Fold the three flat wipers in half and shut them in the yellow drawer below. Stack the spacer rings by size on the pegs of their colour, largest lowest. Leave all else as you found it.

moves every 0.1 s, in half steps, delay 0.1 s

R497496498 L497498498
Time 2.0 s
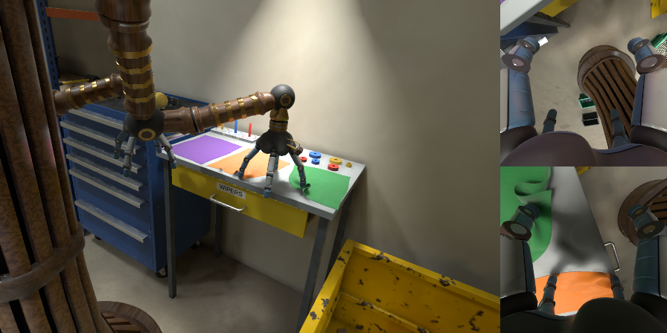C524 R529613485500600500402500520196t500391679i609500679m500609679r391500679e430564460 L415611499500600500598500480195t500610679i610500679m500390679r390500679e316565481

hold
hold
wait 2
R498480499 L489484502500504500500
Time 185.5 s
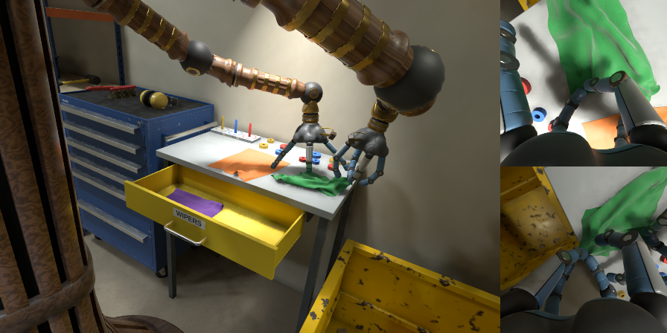C524 R596604479480598503516500599000t500498678i543500679m500517675r458500679e568511384 L567613510511598485477488403007t500517673i638500663m500490670r362500665e457521508

L496498499503500499500
Lm500498501
L496498499
hold
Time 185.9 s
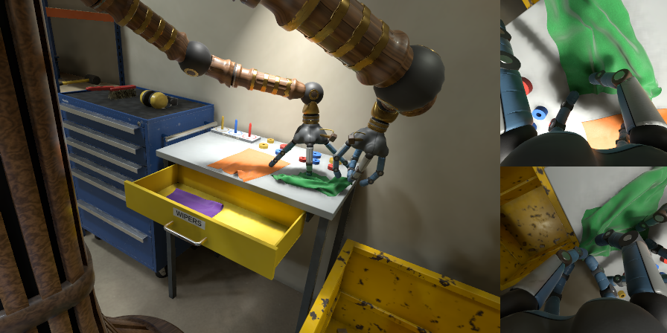C524 R596604479479598503516500599000t500498678i543500679m500517675r458500679e568511384 L567613509512599489478492403035t500527679i646500658m500472679r354500658e456522509

L497500498
L497502498
L496502499
L497502501
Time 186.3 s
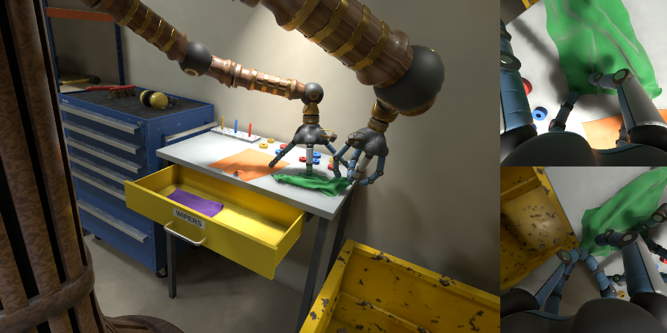C524 R596604479480598503516500599000t500498678i543500679m500517675r458500679e568511384 L567613509512599489478492403036t500528679i646500658m500472679r354500657e456522508

L496504499
L497504498
hold
hold
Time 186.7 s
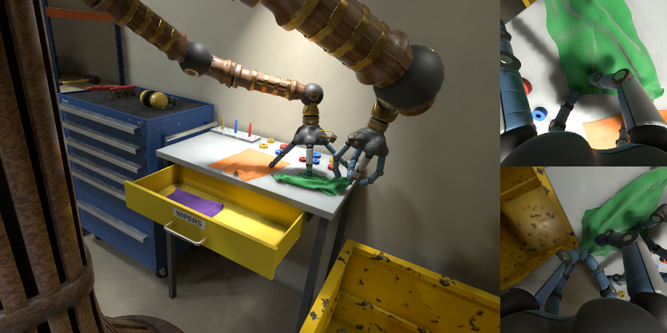C524 R596604479480598503516500599000t500498678i543500679m500517675r458500679e568511384 L567614509512599489478492403035t500528679i646500658m500473678r354500657e457522508

L495500497m500498501
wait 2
Lm500498501
Lt500495500m500503501
L497502498m500504501
Lt500495500
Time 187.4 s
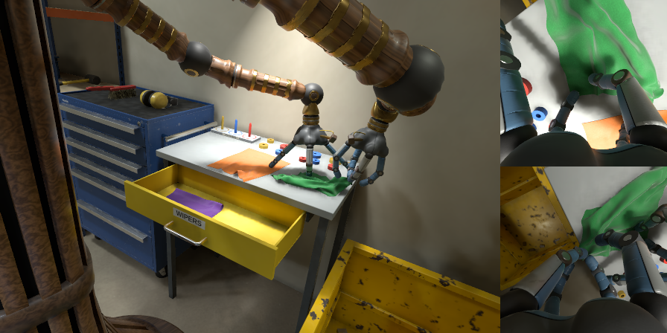C524 R596604479480598503516500599000t500498678i543500679m500517675r458500679e568511384 L567614509512599489478492403032t500525679i646500658m500474679r354500657e457522508

Lt500495500m501500500
Lt500495500m500499500
L494502494t500495500
Lt500495500
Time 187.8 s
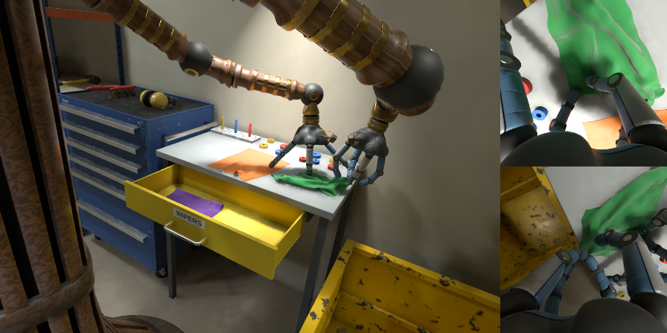C524 R596604479480598503516500599000t500498678i543500679m500517675r458500679e568511384 L567614510512599490478492403024t500519679i646500658m500475679r354500657e457522508

Lt500495500
Lt500495500
Lt500495500
Lt500495500
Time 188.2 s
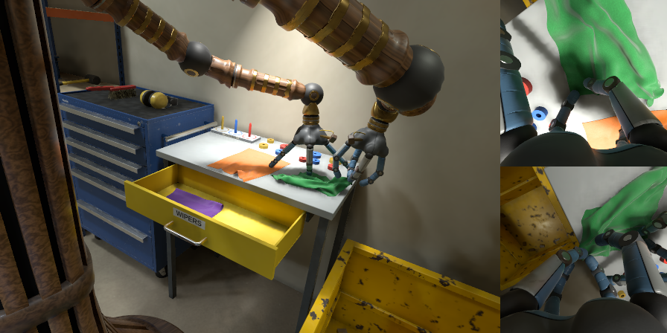C524 R596604479480598503516500599000t500498678i543500679m500517675r458500679e568511384 L567614509512599489478492403020t500513679i646500658m500474679r354500657e457522508

Lt500494500
Lt500494500
Lt500494501
Lt500493498m500507497r501500501
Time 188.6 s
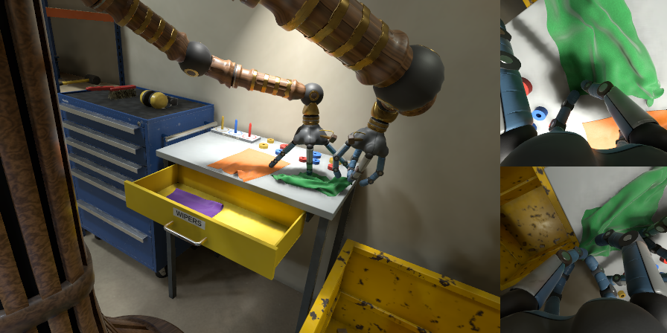C524 R596604479480598503516500599000t500498678i543500679m500517675r458500679e568511384 L567614509512599489478492403012t500505680i646500658m500474679r354500657e457522508

Lt500487490i497500503m500521490r505500504
Lt500499500i500500499m500504500r500499500
Li501500499m500499503r499500499
Li502500498m500499503
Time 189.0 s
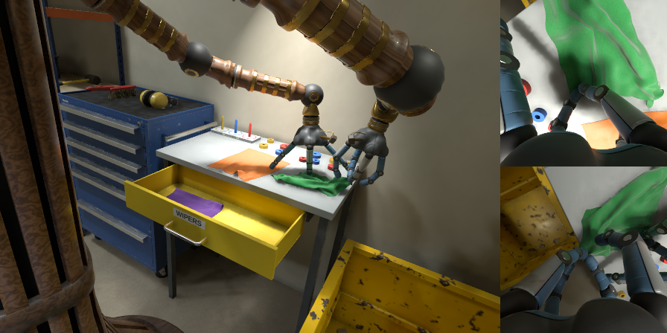C524 R596604479480598503516500599000t500498678i543500679m500517675r458500679e568511384 L567614509512599489478492403000t500500679i644500659m500481677r356500659e457522508

Lm500502502
L497500501m500503501
L496502499m500504500
L497504498m500505500
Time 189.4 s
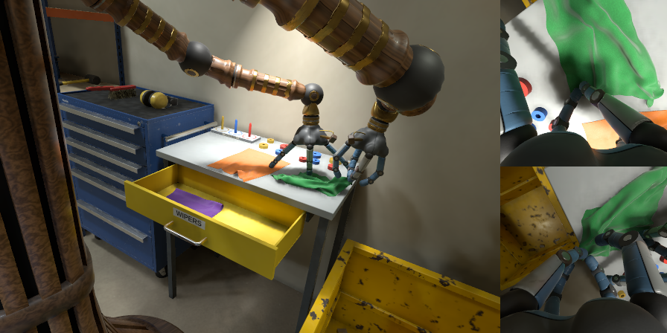C524 R596604479480598503516500599000t500498678i543500679m500517675r458500679e568511384 L567614509512599489478492403000t500502680i646500658m500484679r354500658e457522508

Lm500505500
L496502495t500497499m500503499
Lt500486493i496500504m500516490r504500503
Lt500477486i492500506m500529480r508500506
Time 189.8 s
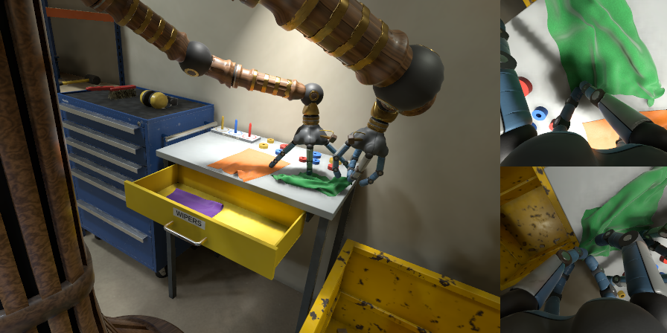C524 R596604479480598503516500599000t500498678i543500679m500517675r458500679e568511384 L567614510512599489478492403000t500502680i646500658m500486679r355500658e457522508

Lt500473482i492500506m500534474r508500506
L495500497i492500506r508500506
Li492500506r508500506
Li492500505
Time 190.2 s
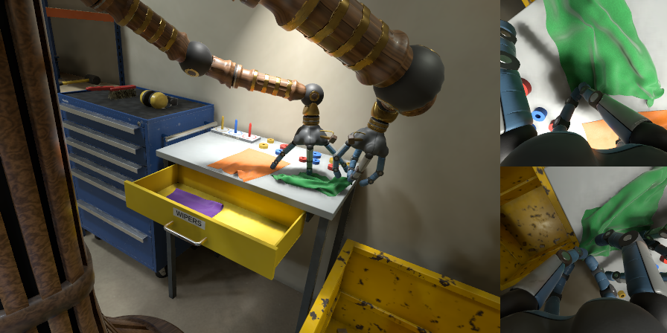C524 R596604479480598503516500599000t500498678i543500679m500518675r458500679e568511384 L567614509511599489478492403000t500500679i636500665m500487678r360500662e457522508

L497502498i492500505r508500506
Li492500505
Li492500505
Li491500505r508500506
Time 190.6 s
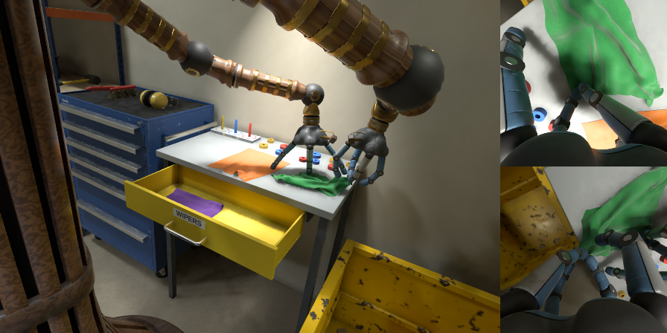C524 R596604479480598503516500599000t500498678i543500679m500518675r458500679e568511384 L567614509510599489477492403000t500500679i626500672m500487678r362500664e457521507

Li493500504
Li495500502
Li497500501
Li498500501
Li499500501
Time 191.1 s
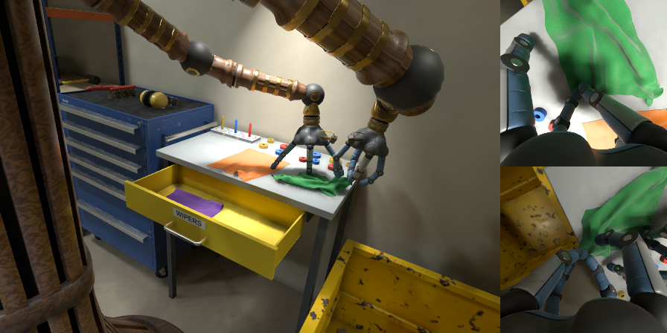C524 R596604479480598503516500599000t500498678i543500679m500518675r458500679e568511384 L567614509510599489477492403000t500500679i617500677m500487678r362500664e458521507

hold
Li499500500
L497500498
hold
Lr508500506
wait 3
Lr508500506
hold
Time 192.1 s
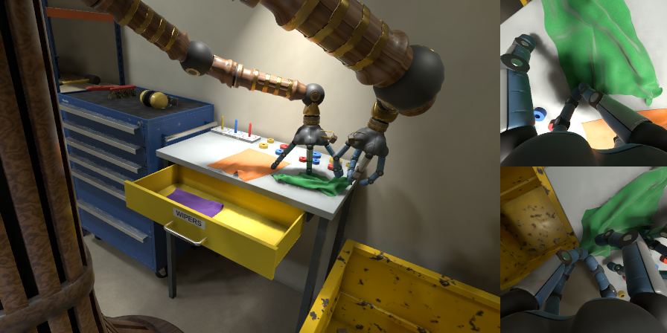C524 R596604479480598503516500599000t500498678i543500679m500517675r458500679e568511384 L567614509510599489477492403000t500500679i615500677m500487678r363500665e458521507

hold
hold
hold
L498494499499500497500
L498490499499500494500
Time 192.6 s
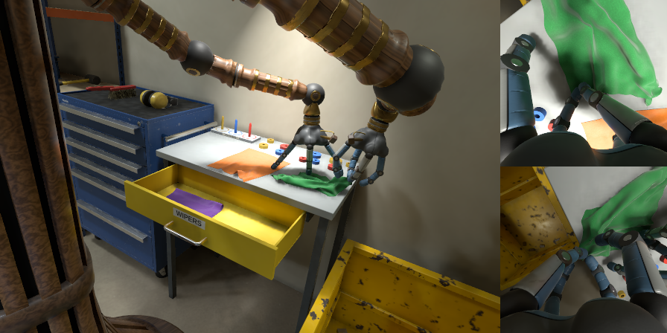C524 R596604479480598503516500599000t500498678i543500679m500517675r458500679e568511384 L567614509509599489477492403000t500500679i615500677m500487678r364499666e458521507

L498486496
L493482496
L490476493
L487474494
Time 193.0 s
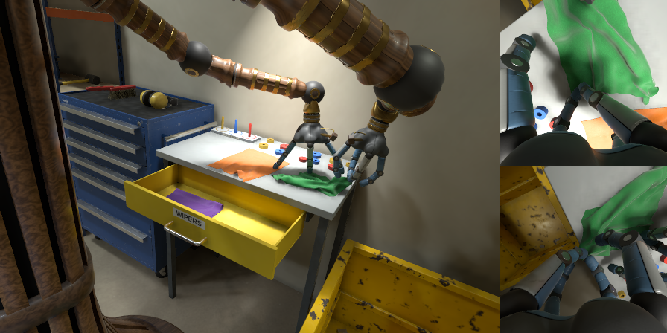C524 R596604479480598503516500599000t500498678i543500679m500517675r458500679e568511384 L567612509511599489477492403000t500500679i615500677m500487678r371500671e456522509

L485474490
L486474488t500475483
L486478488t500486485i492500503m500527481r504500503
L488482492t500493490i491500504m500518488r507500504
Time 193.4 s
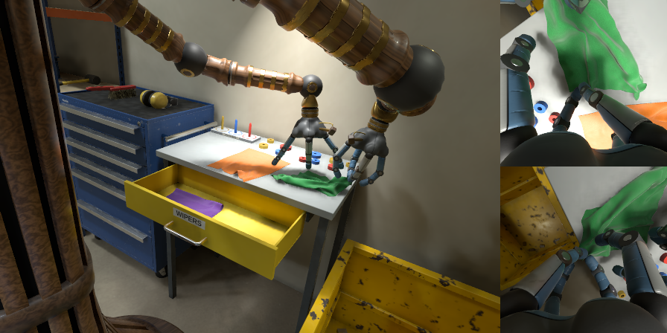C524 R596604479480598503516500599000t500498678i543500679m500517675r458500679e568511384 L565606507512599489477492403000t500500679i615500677m500487678r371500671e452523512

L491488496t500499495i491500503m500508495r508500504
Lt500503499i497500501m500499500r503500501
Li509500496m500498501r498500498
Li517500493r496500497
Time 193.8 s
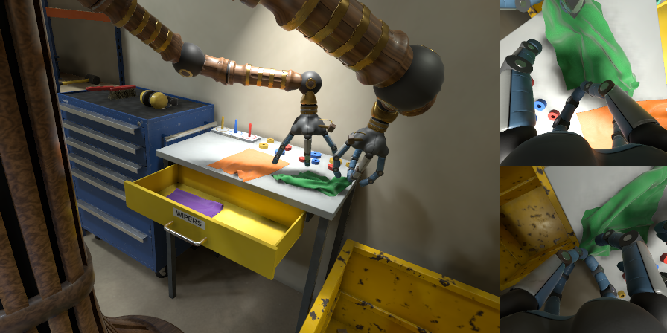C524 R596604479480598503516500599000t500498678i543500679m500517675r458500679e568511384 L563604506512599489477492403000t500505677i606500681m500489676r379500676e450523513

Lt500502501i538500478m500498502r476500483
L498498499t500514501i525500486m500491502r481500487
L500500500502500501500t500519501i516500489m500487502r484500488
L502502501503500502500t500520501i507500494m500484501r493500494
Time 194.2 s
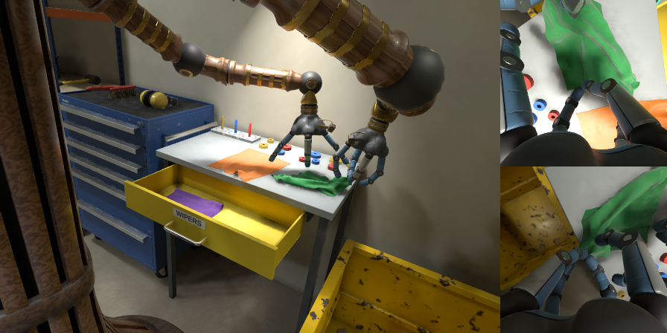C524 R596604479480598503516500599000t500498678i543500679m500518675r458500679e568511384 L563604506512599489477492403005t500510678i639500664m500486678r361500663e451523513

L502504501503500502500t500513501m500487501
L503504502505500503500t500507500m500492500
L503504502505502503500t500502500i504500496m500497500
L504504501504502505500
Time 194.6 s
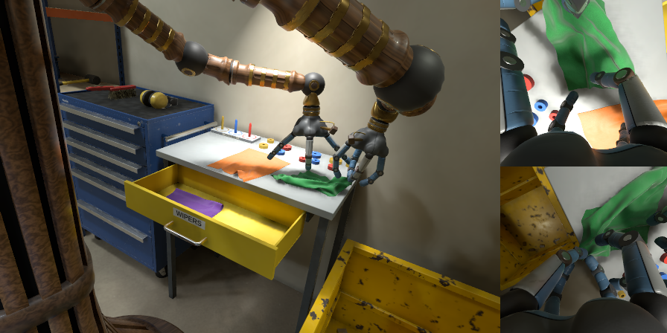C524 R596604479480598503516500599000t500498678i543500679m500517675r458500679e568511384 L565605506509599492477494403041t500531679i643500660m500470679r355500658e454522511

L503504502504500505500
L504504501505500503500t500499500i505500496m500501500
L503504502505502503500
L503504502505502503500i503500497
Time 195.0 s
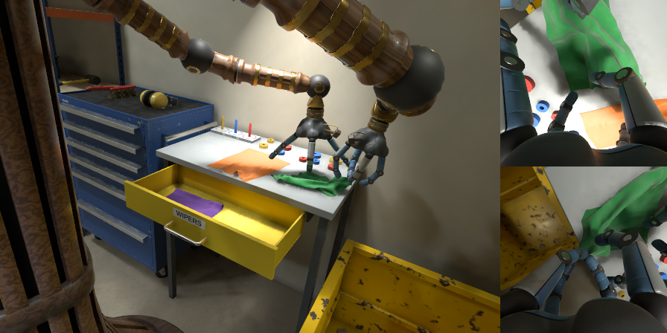C524 R596604479480598503516500599000t500498678i543500679m500518675r458500679e568511384 L566607507506600495477496403042t500531679i643500660m500469679r354500658e458519508

L504504501505500503500
L503502499505500503500
L502500501505502503500
L499500502
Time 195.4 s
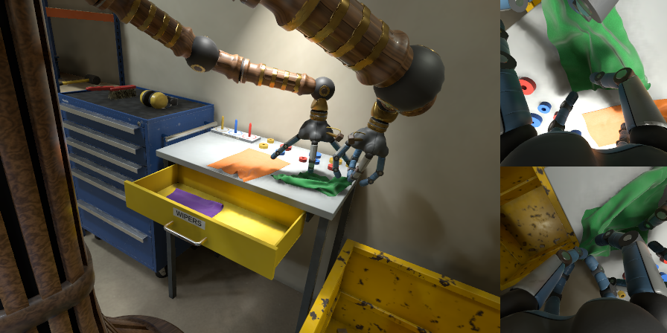C524 R596604479480598503516500599000t500498678i543500679m500518675r458500679e568511384 L568608507503600498476499403041t500530679i646500657m500470679r354500658e463517505

hold
hold
hold
hold
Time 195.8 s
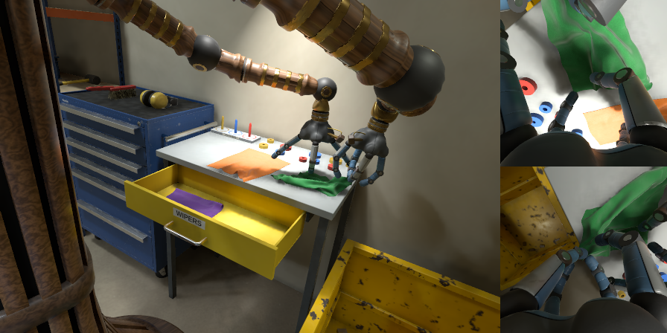C524 R596604479480598503516500599000t500498678i543500679m500518675r458500679e568511384 L568608508502600499475500403041t500530679i646500657m500470679r354500658e464516504

hold
L494498498
hold
hold
hold
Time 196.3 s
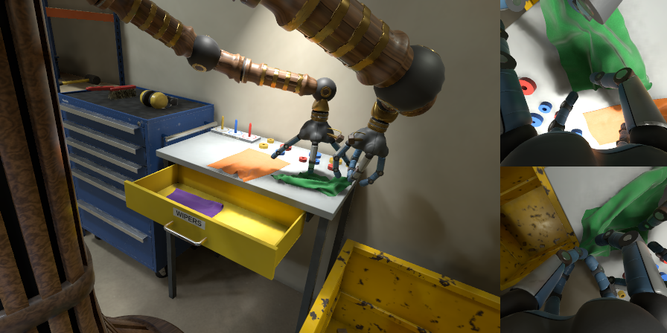C524 R596604479480598503516500599000t500498678i543500679m500518675r458500679e568511384 L568608507502600499475500403041t500530679i646500657m500470679r354500658e463517504

L496504499
L496508499
L496510499
L496510499
L496512499
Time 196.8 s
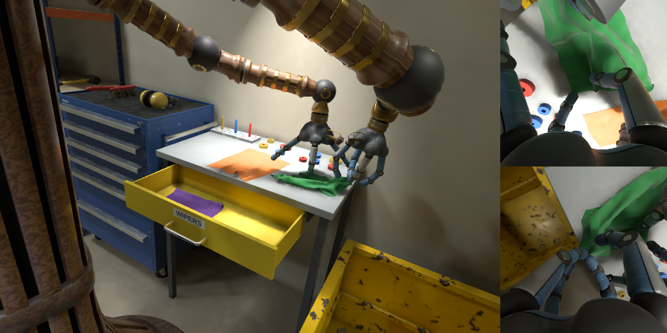C524 R596604479480598503516500599000t500498678i543500679m500518675r458500679e568511384 L568610507502600499475500403041t500530679i646500657m500470679r354500658e464517503

L496510499501500498500
L496504499
hold
hold
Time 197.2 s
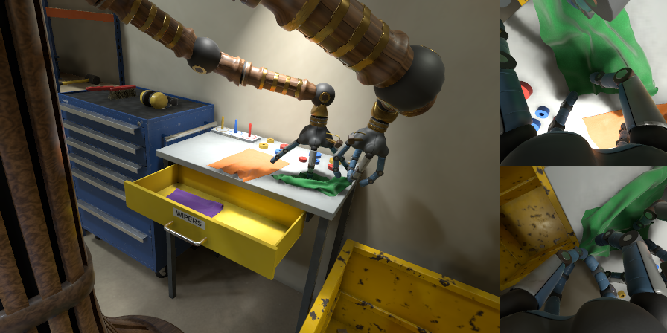C524 R596604479480598503516500599000t500498678i543500679m500518675r458500679e568511384 L568613507502600499475500403041t500530679i646500657m500470679r354500658e464518502

hold
L497498501
L497500501
L496500499
L494502498
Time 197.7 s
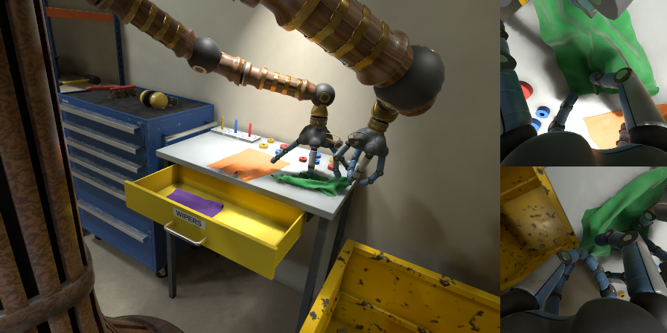C524 R596604479480598503516500599000t500498678i543500679m500518675r458500679e568511384 L568613508502600500475500403041t500530679i646500657m500470679r354500658e464518502

L496502499
L496502499
hold
L496502499
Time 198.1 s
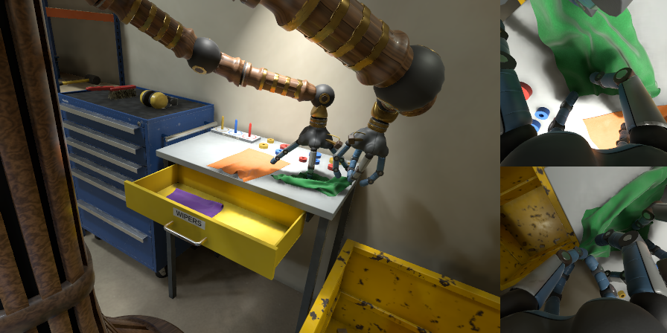C524 R596604479479598503516500599000t500498678i543500679m500518675r458500679e568511384 L568614508502600499475500403041t500530679i646500657m500470679r354500658e464518502

L496502499
L496502499
L496502499
hold
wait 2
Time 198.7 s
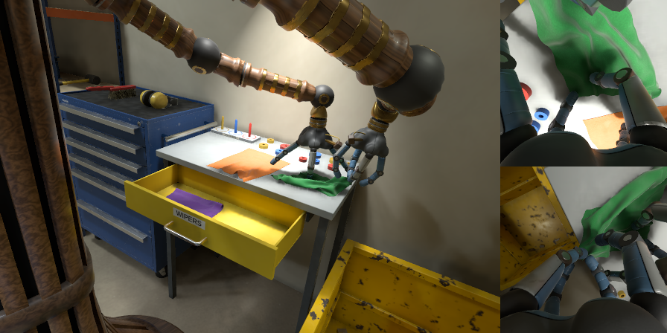C524 R596604479479598503516500599000t500498678i543500679m500518675r458500679e568511384 L568614508503600499475500403040t500530679i646500657m500470679r354500658e464518501

Lt500498500m500502500
Lt500495500m500505500
hold
Lt500495500m500506500
L495504497t500495500m500501499
Lt500495500
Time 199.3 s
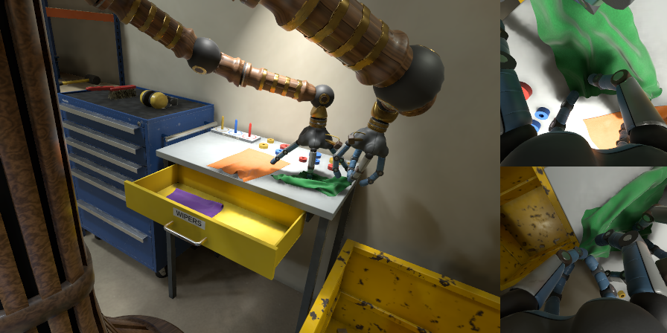C524 R596604479479598503516500599000t500498678i543500679m500518675r458500679e568511384 L568614508503600499475500403034t500526679i646500657m500472679r354500658e464518501

L494502494t500495500
Lt500495500
Lt500495500m501500500
Lt500494499
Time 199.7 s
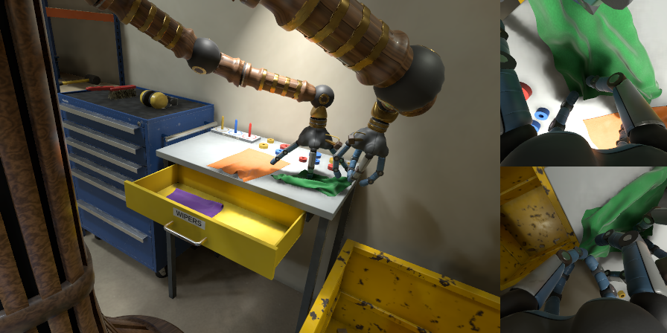C524 R596604479479598503516500599000t500498678i543500679m500518675r458500679e568511384 L568614508503600499475500403028t500519679i646500657m500472679r354500658e464518501

L496504499t500494499
Lt500494499
Lt500497500m500499501
L496502499t500492495i497500503m500512495r502500502
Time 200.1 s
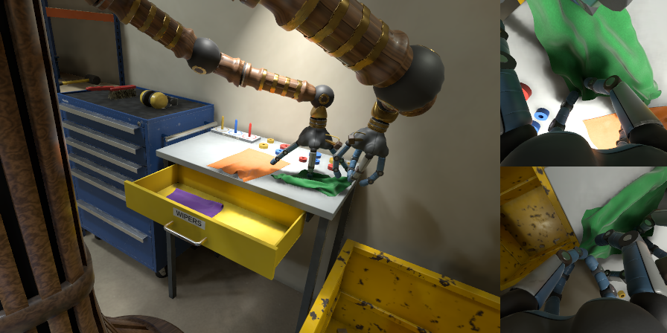C524 R596604479479598503516500599000t500498678i543500679m500518675r458500679e568511384 L568614507503600499475500403022t500514679i646500657m500472678r354500658e464518501

Lt500483489i493500506m500525487r507500506
Lt500478484i493500506m500534478r508500506
Lt500485489i492500506m500524484r508500506
Lt500486490i492500506m500521486r508500506
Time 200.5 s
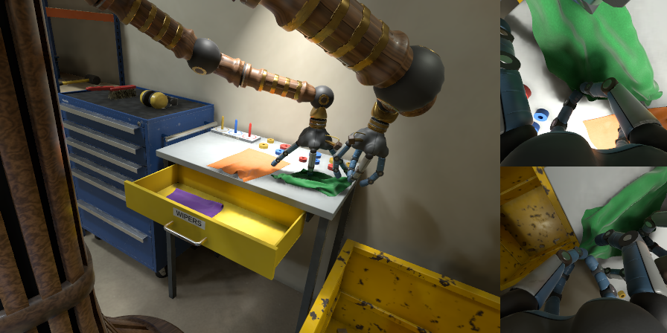C524 R596604479479598503516500599000t500498678i542500679m500518675r458500679e568511384 L568615508503600499475499403000t500504673i641500662m500485673r360500662e464519501

L495500497i492500506r508500505
L497502498i492500505r508500505
L496504499i492500505r508500505
Li492500505r508500505
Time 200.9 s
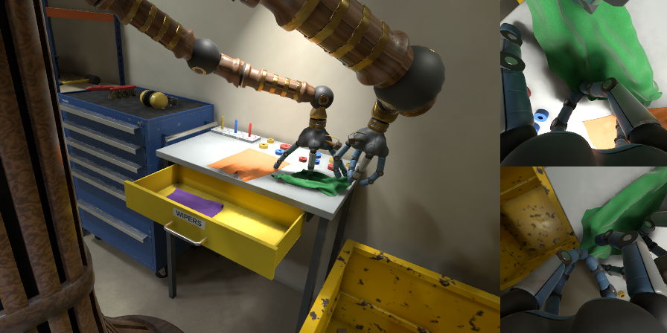C524 R596604479479598503516500599000t500498678i542500679m500518675r458500679e568511383 L568615507503600498475499403000t500504673i631500669m500485673r370500669e464519501

L496502499i492500505r509500505
Li493500504
Lr509500504
Lr509500504
